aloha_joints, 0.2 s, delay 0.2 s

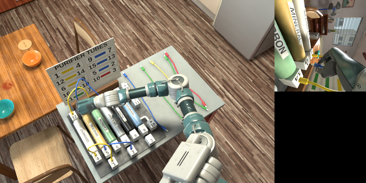R joints 63 52 -79 89 -132 17 149, 697 -182 903, 76 -17 -63, 30 95 10, 1, tips 15 35 124, 16 56 125, 7 45 62, -10 43 56, -22 41 51. Torso joints 689. Base. Camera 132 190 2092, 25 -43 -87, -87 -49 -1
[1.107, 0.912, -1.382, 1.560, -2.303, 0.305, 2.602, 0.01, 0.015, 0.035, 0.124, 0.016, 0.056, 0.125, 0.007, 0.045, 0.062, -0.010, 0.043, 0.056, -0.022, 0.041, 0.051, 0.689, 0.000, 0.000, 0.000]

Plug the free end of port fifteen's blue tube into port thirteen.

[1.094, 0.906, -1.370, 1.548, -2.317, 0.303, 2.607, 0.00, 0.018, 0.059, 0.113, 0.021, 0.032, 0.114, 0.007, 0.045, 0.062, -0.010, 0.043, 0.056, -0.022, 0.041, 0.051, 0.689, 0.000, 0.000, 0.000]
